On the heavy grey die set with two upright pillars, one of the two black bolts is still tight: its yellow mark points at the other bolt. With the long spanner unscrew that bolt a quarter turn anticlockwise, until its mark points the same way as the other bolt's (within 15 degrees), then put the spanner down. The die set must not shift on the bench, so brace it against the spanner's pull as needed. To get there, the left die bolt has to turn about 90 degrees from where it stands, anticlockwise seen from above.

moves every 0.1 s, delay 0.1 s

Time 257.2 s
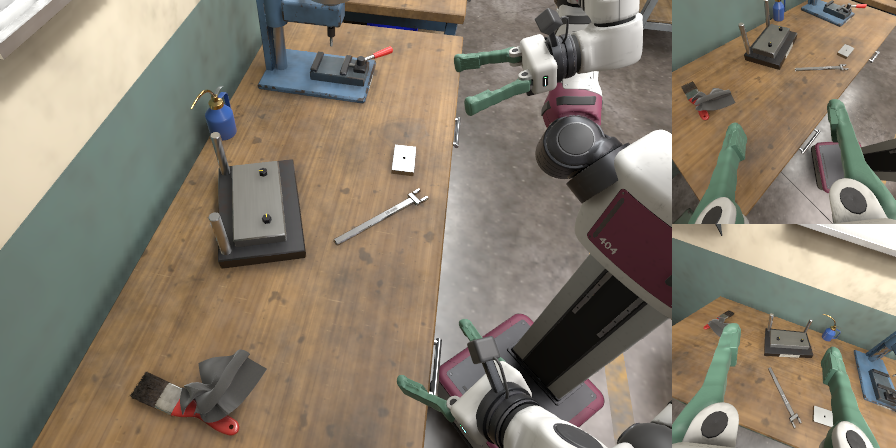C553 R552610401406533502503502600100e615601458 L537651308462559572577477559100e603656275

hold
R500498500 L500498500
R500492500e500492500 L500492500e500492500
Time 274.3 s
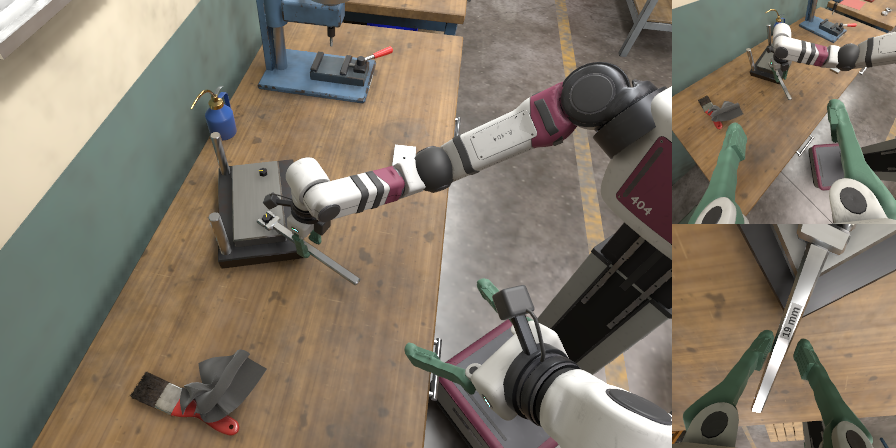C553 R490708389494600503557501582028e553661402 L536623308462559572577477559100e603628275

R531503482507501508500
R533502481507500508500
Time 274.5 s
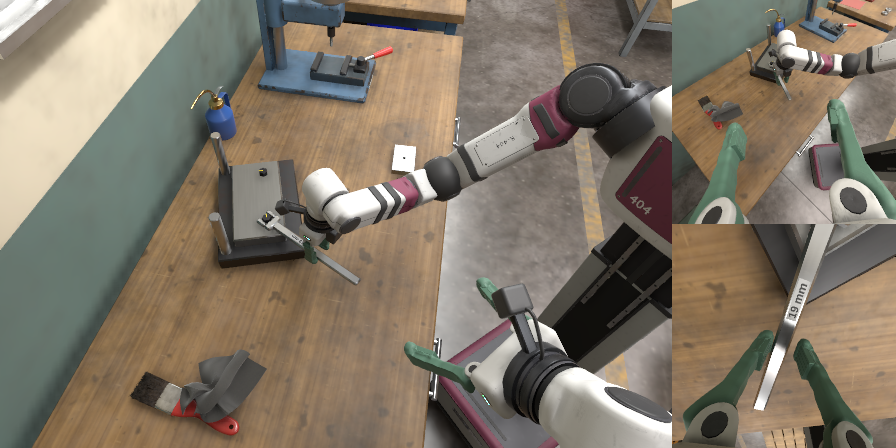C553 R495708385487599508557501582028e559668400 L536623308463559572577477559100e603628275

R533502480507500509500
R531502482507501509500
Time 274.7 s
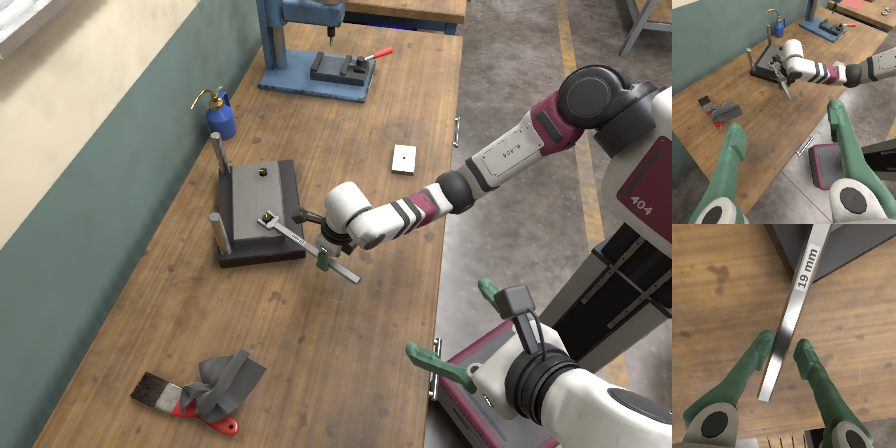C553 R502709380479597513557501582028e567674396 L536623307462559572577477559100e603628275

R526502486505501506500
R520501490504501504472
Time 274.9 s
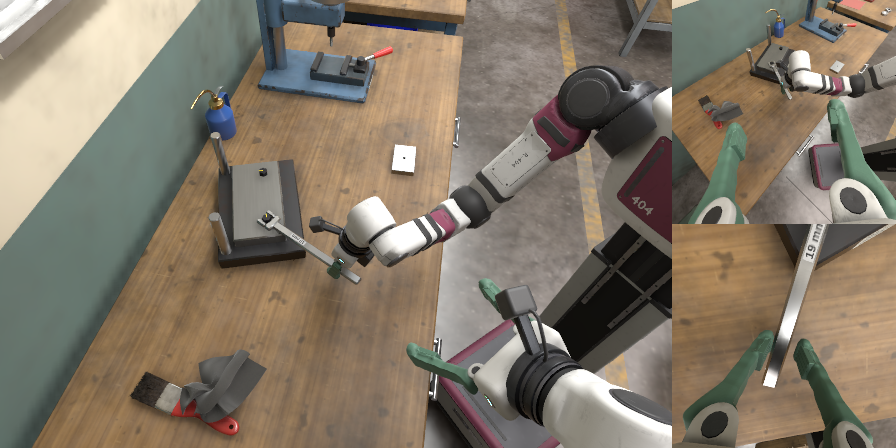C553 R507709376473595517558501582028e573677391 L536623307462559572577477559100e603628275

R513501496
R507501500501500500500
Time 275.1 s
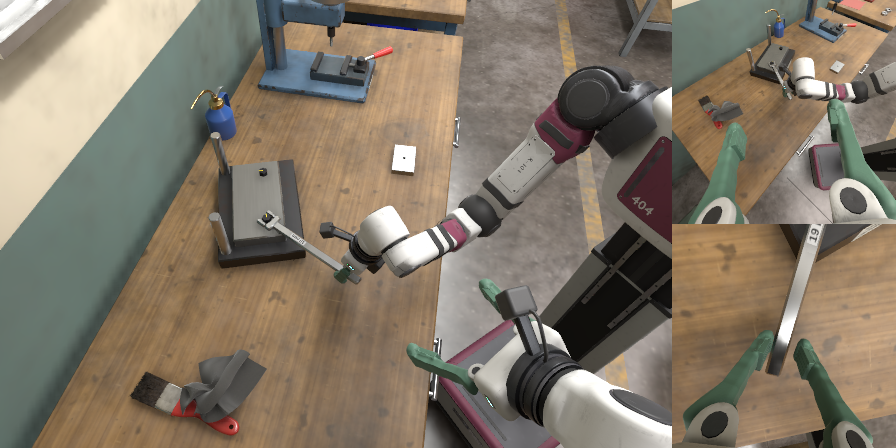C553 R509709375471594519558501582028e576679388 L536623307462559572577477559100e603628275

hold
hold
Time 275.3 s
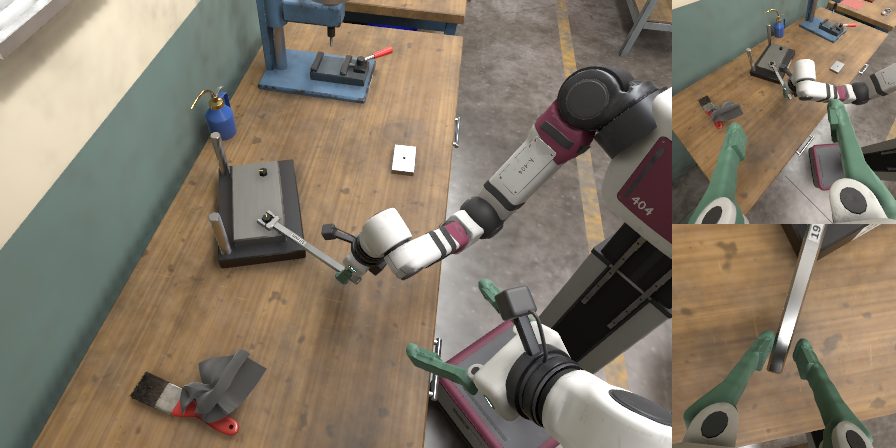C553 R508709374471594519558501582020e576679388 L536623307462559572577477559100e603628275

hold
R505500502
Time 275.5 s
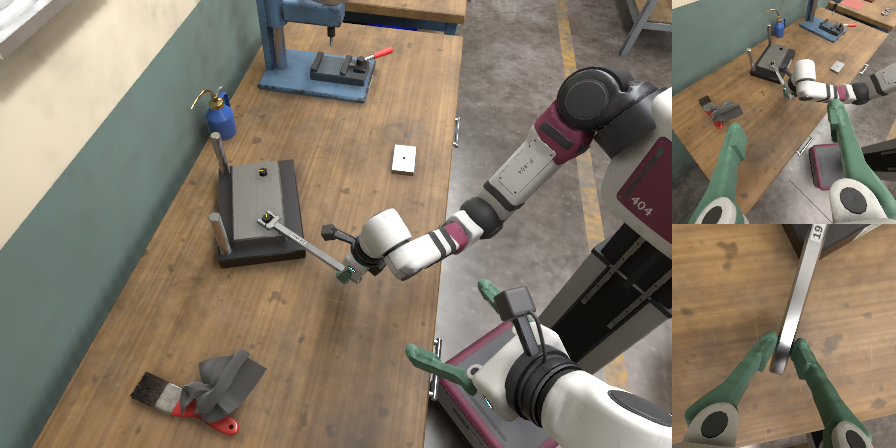C553 R509709375471594519558501582019e576679388 L536623307462559572577477559100e603628275

L502499501
R507499506500499499500
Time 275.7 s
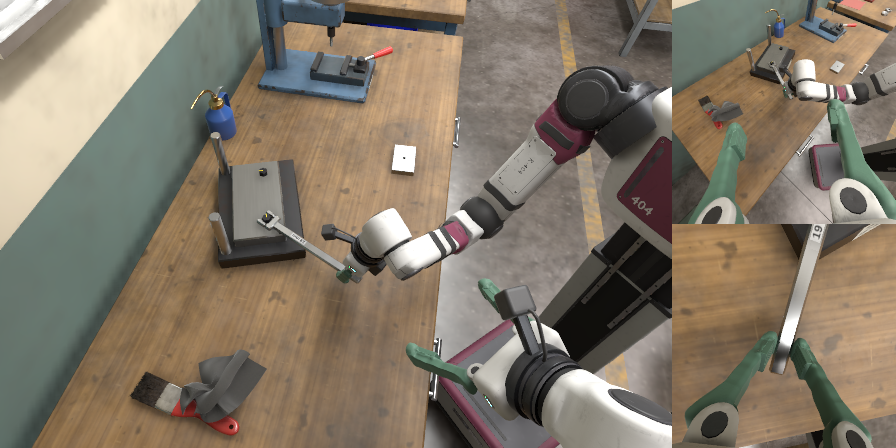C553 R509709375471594519558501582019e576679388 L536623307462559572577477559100e603628275

R517498524500490499500
R527498546501481499500
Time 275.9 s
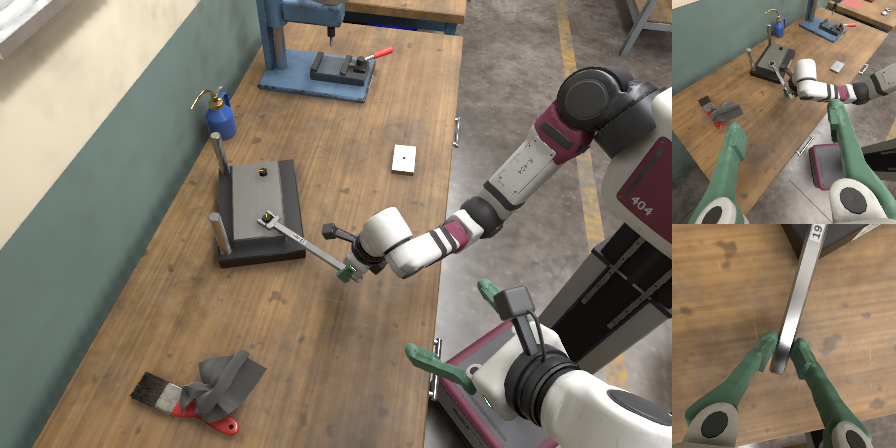C553 R510709377470594517553502585019e578680392 L536624306462559572577476559100e603628275

R529499562502475499500
R525500571502472500500
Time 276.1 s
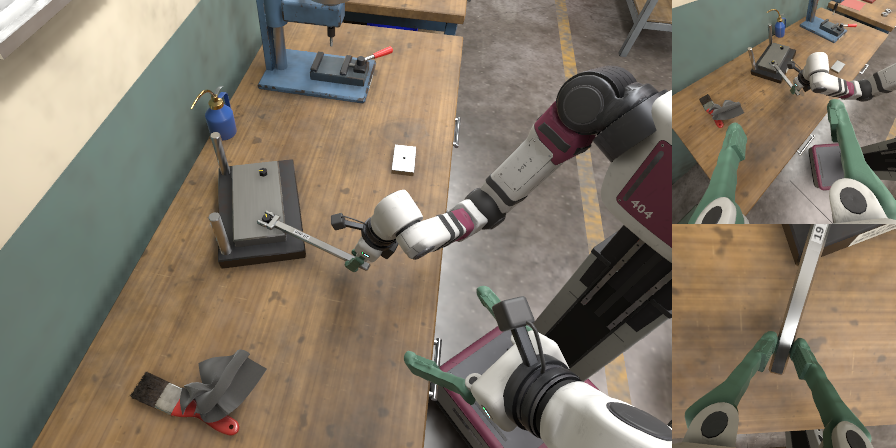C553 R515708387467594510535503594019e584683406 L536624305462558572577476559100e603628275

R517500576503471500500
R508501577504471500500
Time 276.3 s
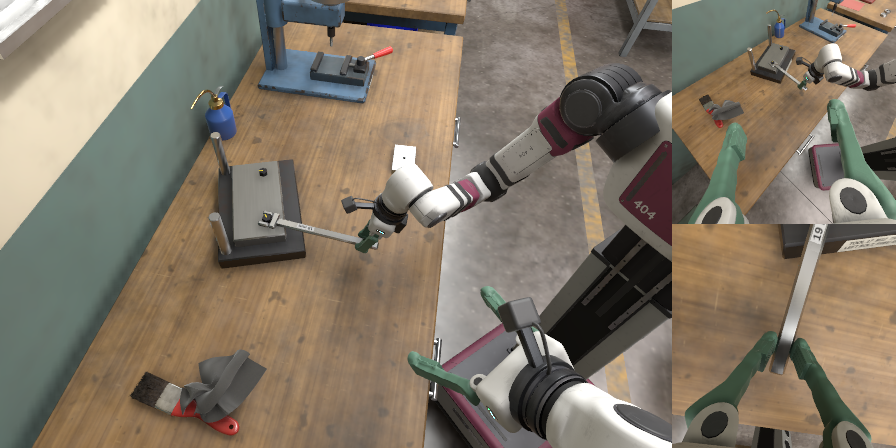C553 R519708400465594502513503599019e588679429 L537623306462558572577477559100e603628275

R499502574503471500500
R492502571503472499500
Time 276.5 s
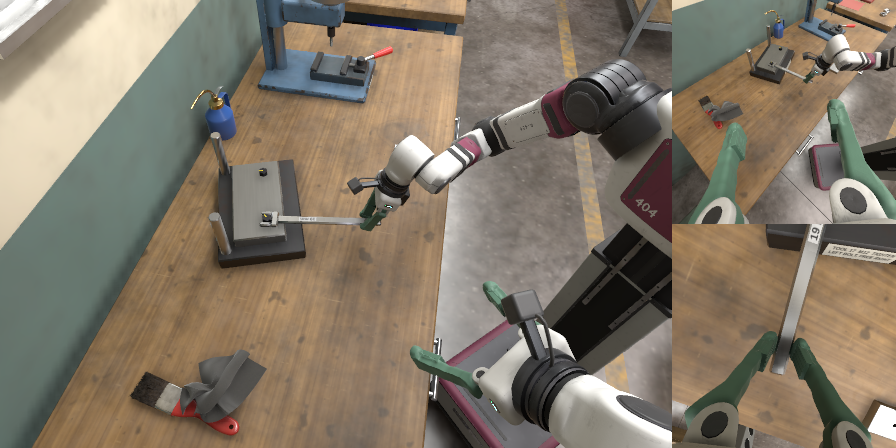C553 R520708414465593494489502599019e590664452 L537623307462558572577477559100e603628275

R485502568503472499500
R481501558503476499500
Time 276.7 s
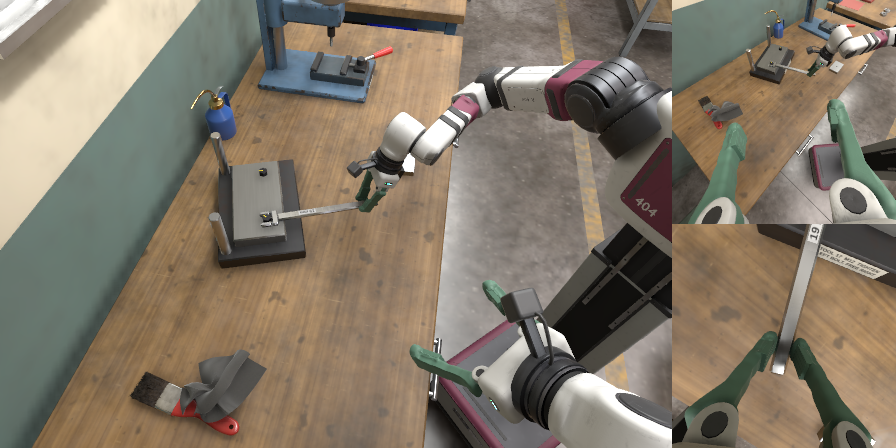C553 R517708427467594486467502594019e588646464 L537623307462558572577477559100e603628275

R495501518503496500500
R511502474503518500500
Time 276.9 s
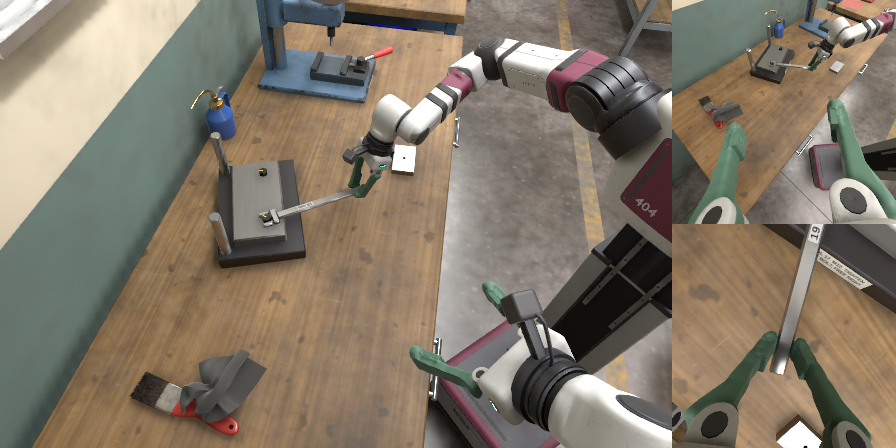C553 R515708432468594487461500592019e587641466 L537623307462558572577477559100e603628275

R516502447500528500500
R513498439499528500500 L503499497
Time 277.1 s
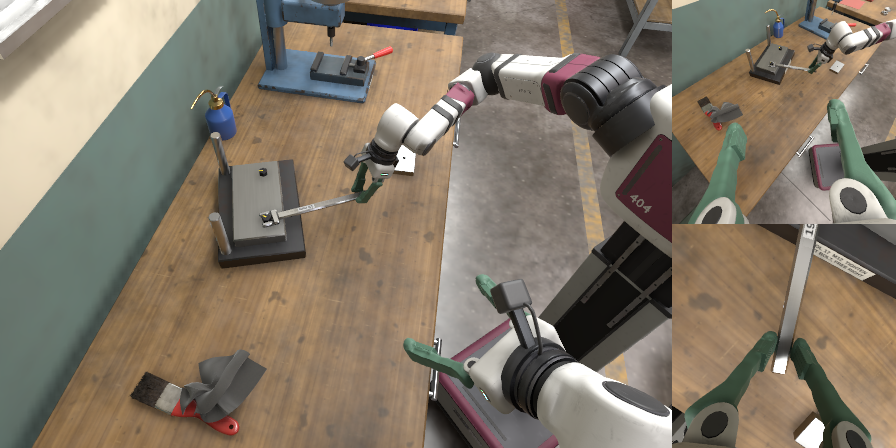C553 R519709423467594494481499598019e590658458 L536623310463559572577477559100e603628275

R508496449499521501500 L504500492
R506498468499513500500 L501501494
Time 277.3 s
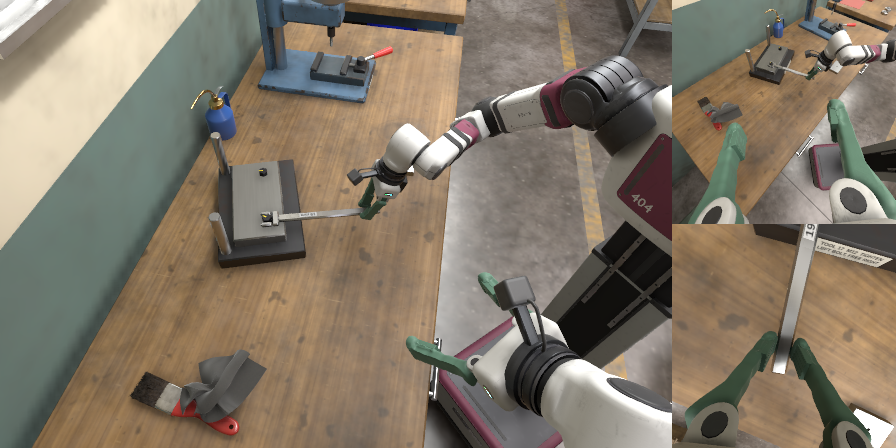C553 R521708410465594500498499600019e590672443 L537623307462559572577477560100e603628275

R507500484499507499500
R510501491499504500500
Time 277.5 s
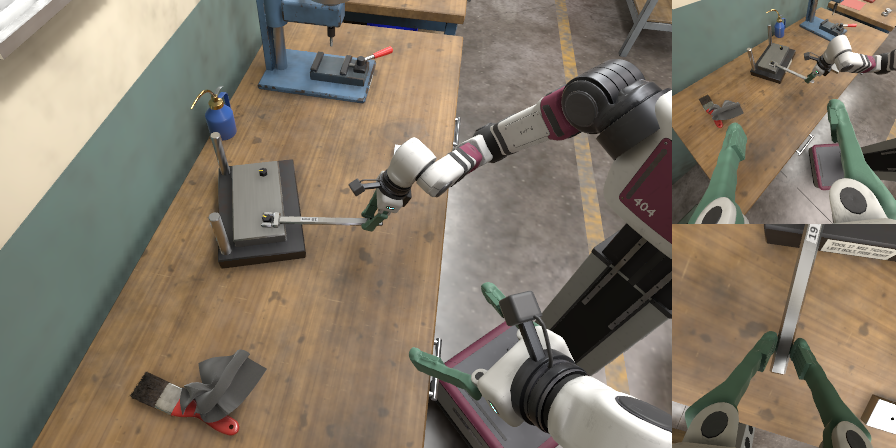C553 R522708406466594502504500600019e590677436 L537623306462558572577477560100e603628275

R513500489499505500500
R513499483500508500500 L502499500
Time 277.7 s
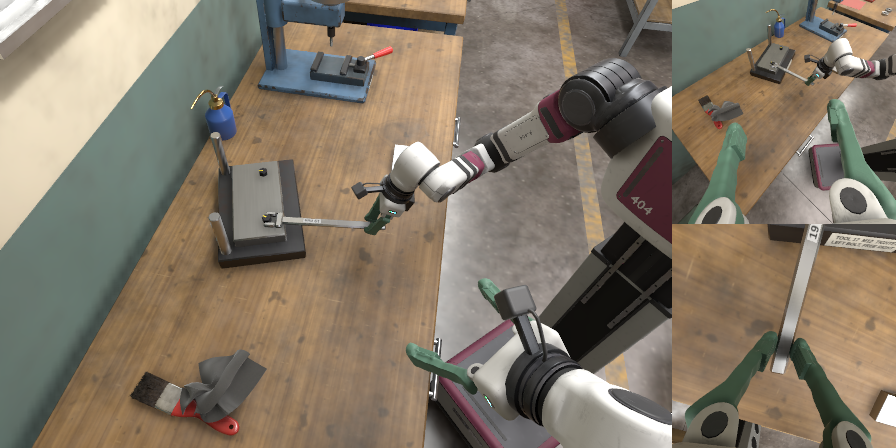C553 R524709404466594502508501600019e592680431 L536623308462559572577477560100e603628275

R505499468500514500500 L501500497
R496499454500520500500
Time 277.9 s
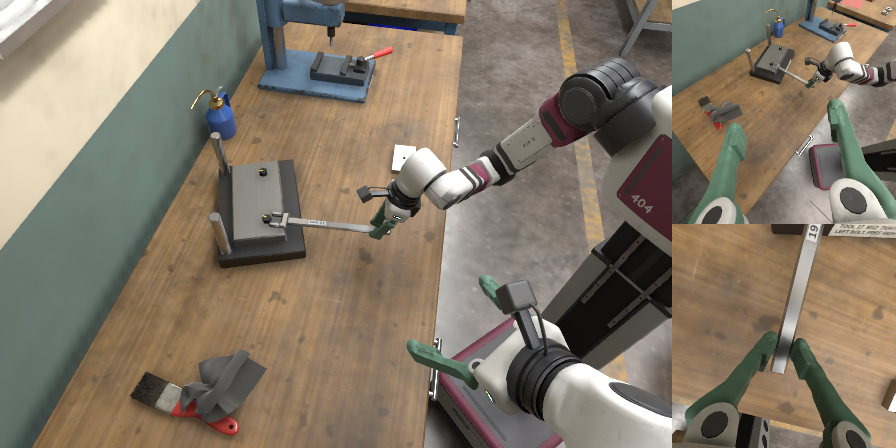C553 R526709398466594506519501598019e593684419 L537623308462559572577477559100e603628275

R487499447500523500500
R481499447500523500500
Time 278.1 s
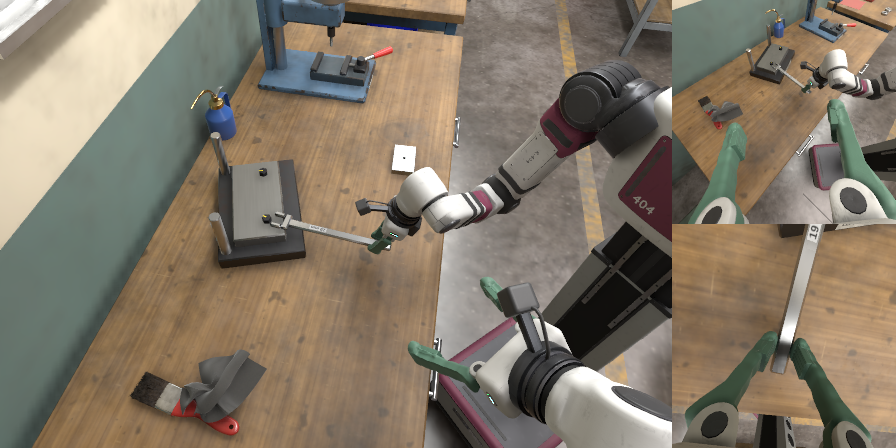C553 R523709386468594512537500593019e590685400 L537623307462559572577477560100e603628275

R476498451500522500500
R472498454500522501500 L501499501
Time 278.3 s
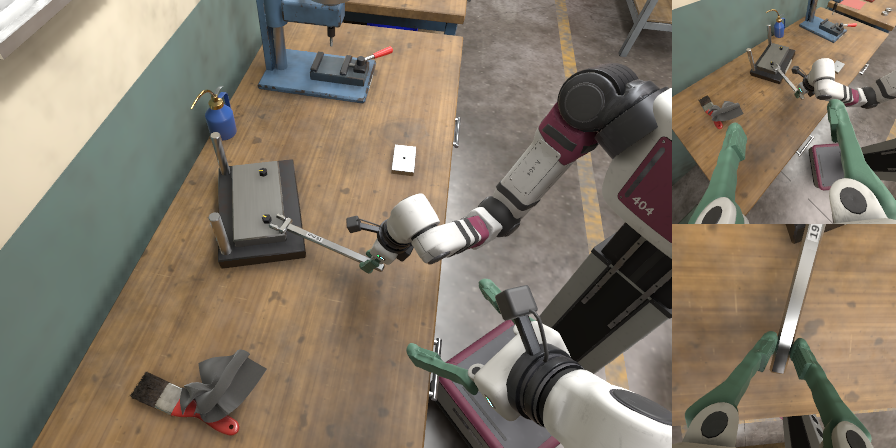C553 R518708375472594519553499585019e583682387 L536623307462559572577477560100e603628275

R468499458499522501500
R464499461499522501500
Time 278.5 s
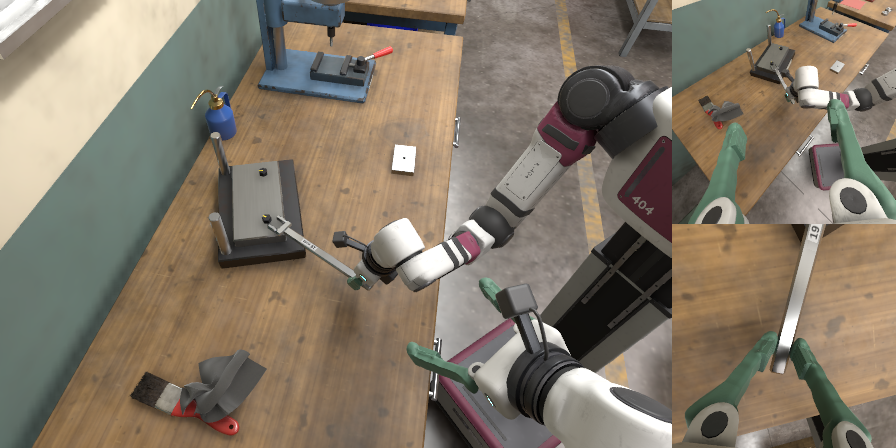C553 R511708366476594524568499574019e575675379 L537623308462559572577477560100e603628275

R466498468498518501500
R471496477498514501500
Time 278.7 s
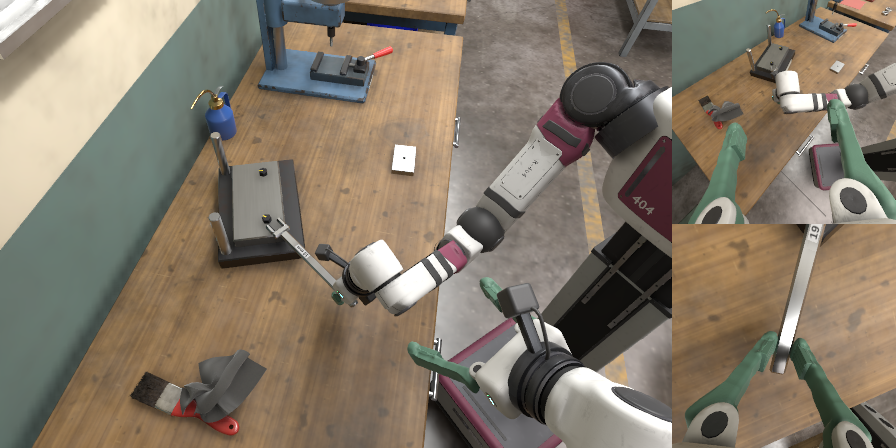C553 R503708358480594527578499562019e567667372 L536623307462559572577477560100e603628275

R474495482498513500500
R479495487498511500500
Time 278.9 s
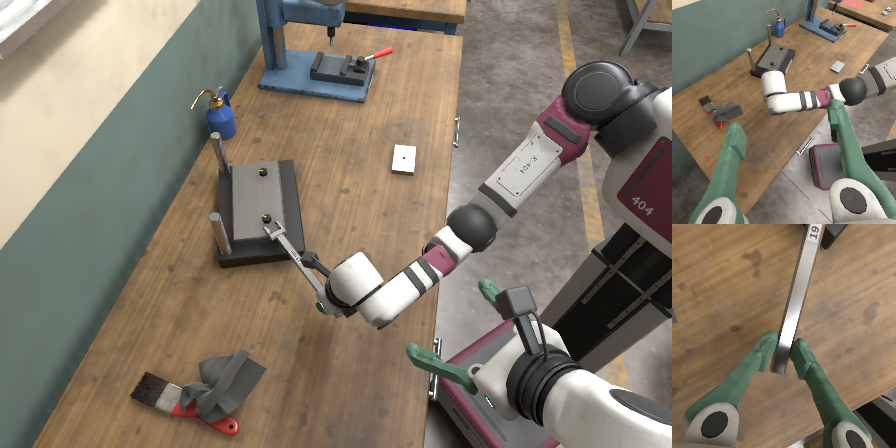C553 R497707354483594528584499554019e560657367 L536623307462559572577477560100e603628275

R489497494498506501500
hold
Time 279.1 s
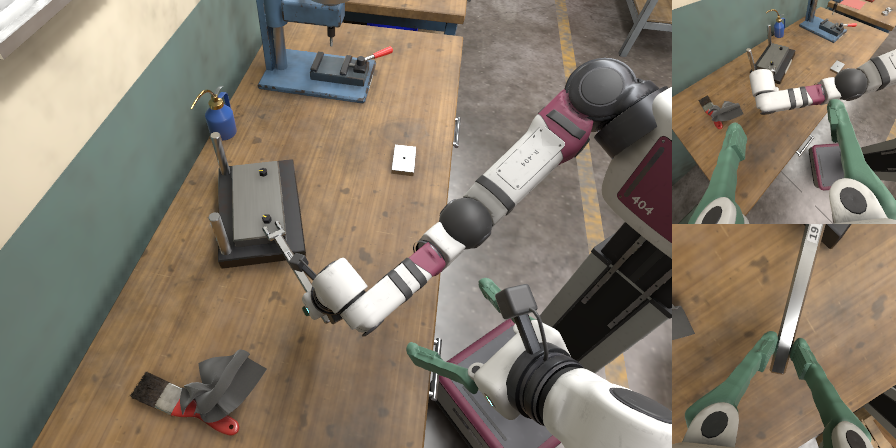C553 R495707352484595528587500549019e557651364 L536623307462559572577477560100e603628275

hold
hold
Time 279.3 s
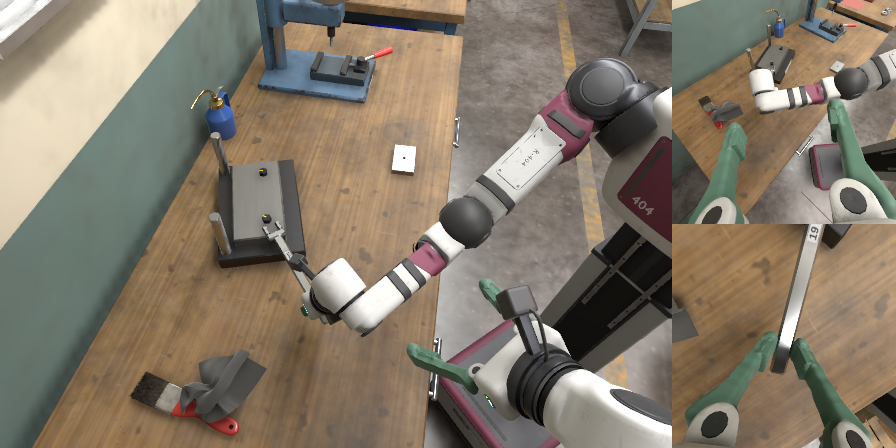C553 R495707352484595528587501549019e558652364 L537623307462559572577477559100e603628275

hold
hold
R500500501
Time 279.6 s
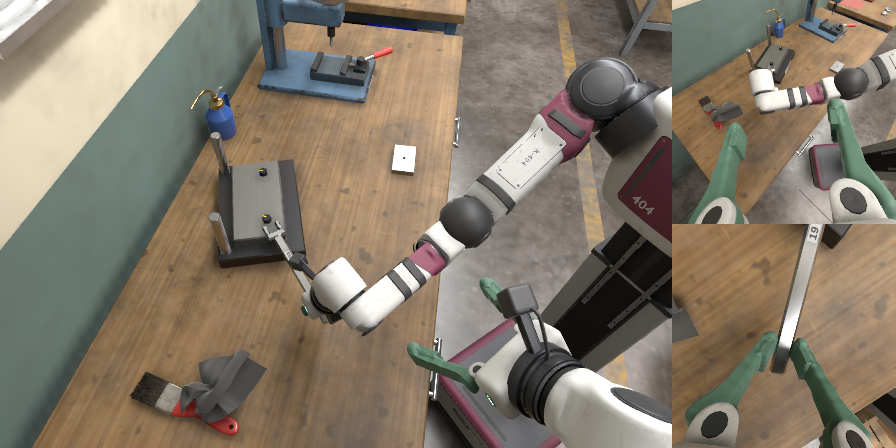C553 R495707352484595528587500549019e558652365 L536623307462559572577477559100e603628275

hold
hold
R497499502
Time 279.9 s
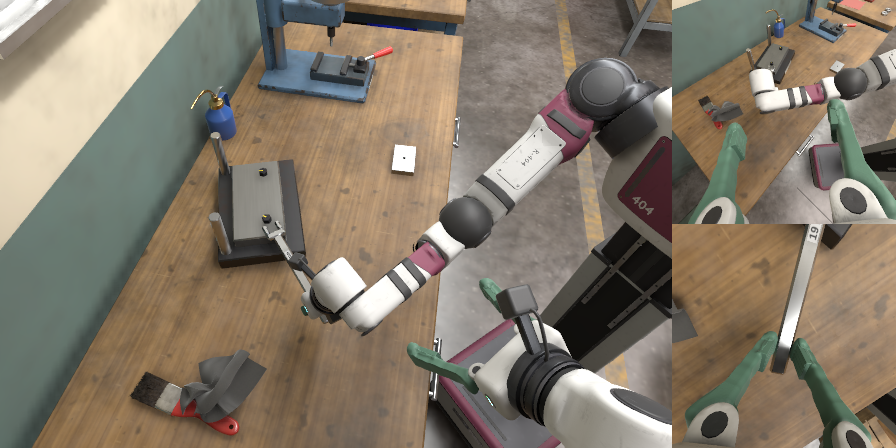C553 R495707352484595528587500549019e558652365 L536623307462559572577477559100e603628275

R494499503499502500500
R492500505500502500500
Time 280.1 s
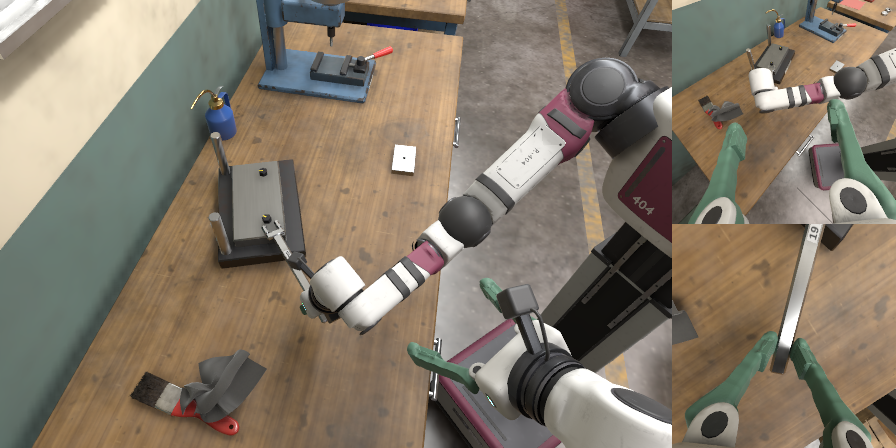C553 R493707353484595528588501548019e556650365 L537623307462559572577477559100e603628275

R492501507501502500500
R492502509
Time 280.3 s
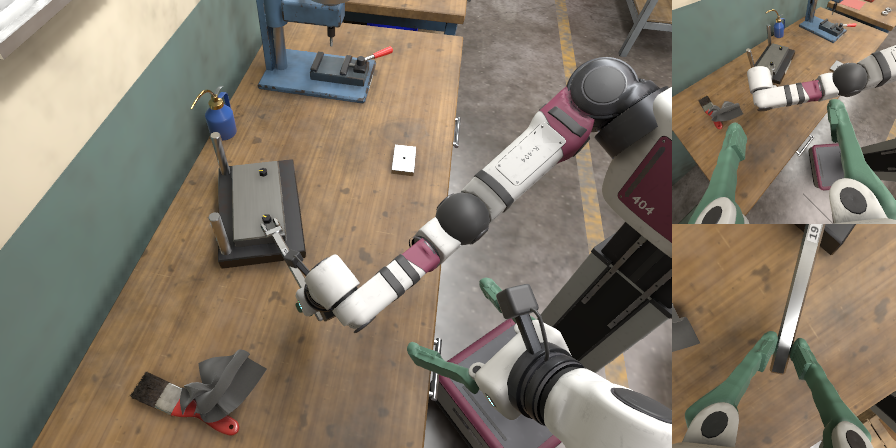C553 R491707354485595528588500547019e555647364 L536623307462559572577477559100e603628275

R493502510501500501500
R496501508
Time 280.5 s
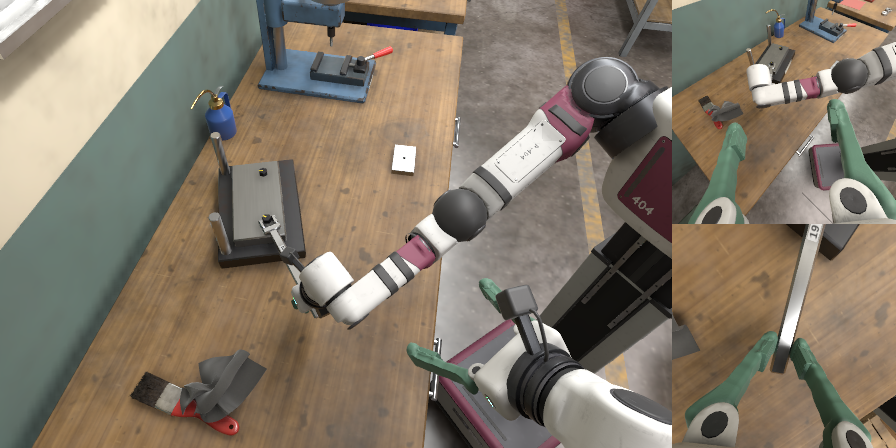C553 R490708357485595529589500546019e554646364 L536623307462559572577477559100e603628275

R498500507502499501500
R505501506502496501500
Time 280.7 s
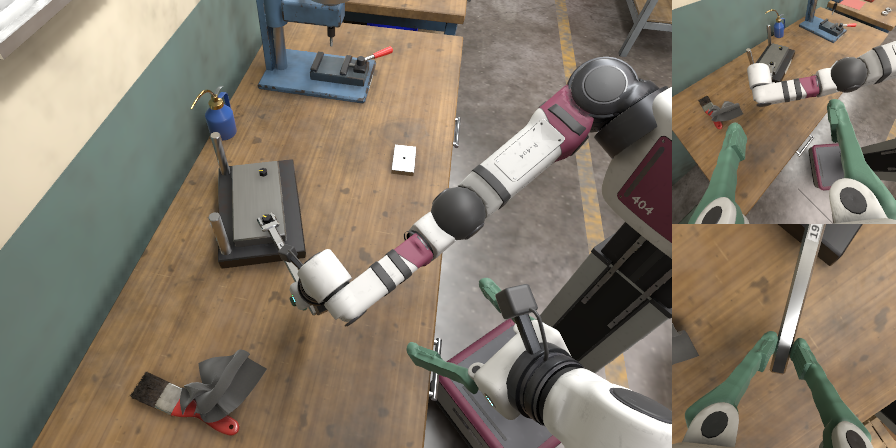C553 R489708358484594529588500547019e553646365 L536623308462559572577477559100e603628275

R512500507501493501500
R519501513500489500500
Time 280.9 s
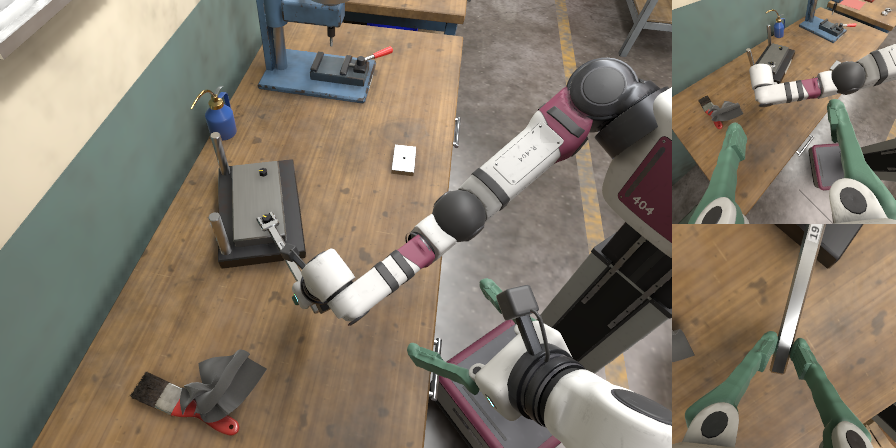C553 R492708359482594529586501551019e557655369 L536623307462559572577477559100e603628275

R525500518500486500500
R528500522501485500500
